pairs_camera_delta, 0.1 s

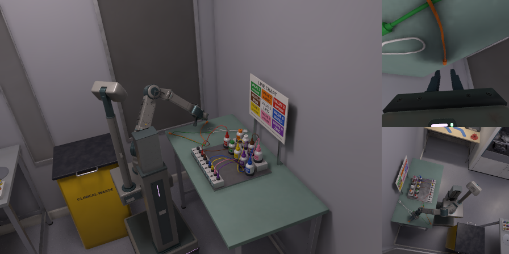R 106 -65 2424, 34 24 91, -91 -15 38, 25. Base. Camera 1295, -9 -85 -53

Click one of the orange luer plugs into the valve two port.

position x=+0 y=+3 z=+2 rotation rx=+0.0 ry=+0.0 rz=-0.1 | base forward=+0 left=+0 turn_left=+0.0
